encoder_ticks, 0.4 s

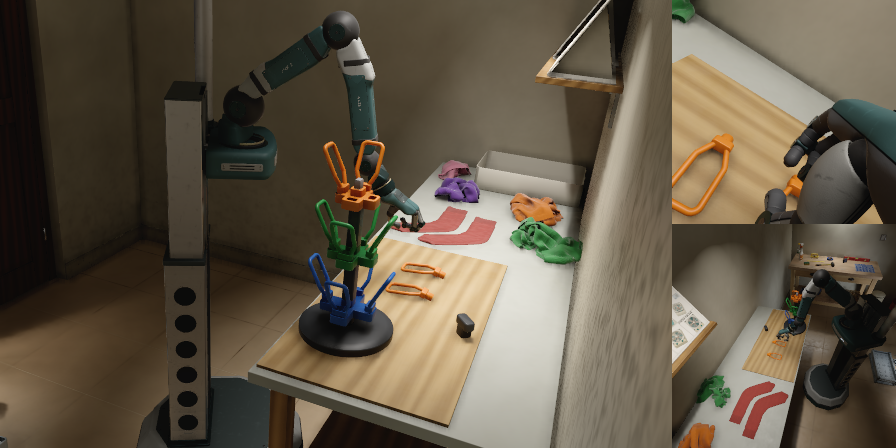R joints 19 43 127 -28 19, 526 -131 1013, 11 17 -98, 83 -55 0, 15, tips 17 26 107, 17 68 108, 6 44 74. Torso joints 848. Base. Camera 64 -1761 1727, 14 91 -39, 99 -13 7
2261,2534,3491,1730,2261,15,17,26,107,17,68,108,6,44,74,848,0,0,2048

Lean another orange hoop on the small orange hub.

2193,2723,3391,1629,2311,15,17,26,106,17,67,107,6,44,74,848,0,0,2048
